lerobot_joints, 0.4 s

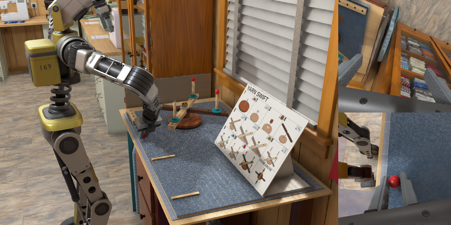R joints 77 65 -122 115 -85 32 -60, 298 -187 36, -5 52 -85, 99 10 0, 20. L joints 145 80 -103 121 -70 109 -136, 324 340 437, 26 0 -97, 0 100 0, 110. Torso joints 471. Base. Camera -227 -1614 778, 38 84 -39, 90 -43 -2
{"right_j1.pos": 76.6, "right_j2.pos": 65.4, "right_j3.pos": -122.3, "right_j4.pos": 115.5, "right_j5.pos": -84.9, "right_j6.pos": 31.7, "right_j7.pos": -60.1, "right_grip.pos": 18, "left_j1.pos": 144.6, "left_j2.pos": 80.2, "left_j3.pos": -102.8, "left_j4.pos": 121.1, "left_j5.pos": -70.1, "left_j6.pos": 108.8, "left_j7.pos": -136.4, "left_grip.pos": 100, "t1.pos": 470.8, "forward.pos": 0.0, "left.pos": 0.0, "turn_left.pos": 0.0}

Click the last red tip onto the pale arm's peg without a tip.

{"right_j1.pos": 89.2, "right_j2.pos": 72.6, "right_j3.pos": -119.6, "right_j4.pos": 121.4, "right_j5.pos": -80.8, "right_j6.pos": 40.9, "right_j7.pos": -51.0, "right_grip.pos": 0, "left_j1.pos": 144.6, "left_j2.pos": 80.2, "left_j3.pos": -102.8, "left_j4.pos": 121.2, "left_j5.pos": -70.1, "left_j6.pos": 108.8, "left_j7.pos": -136.4, "left_grip.pos": 100, "t1.pos": 471.3, "forward.pos": -0.1, "left.pos": 0.0, "turn_left.pos": 0.0}
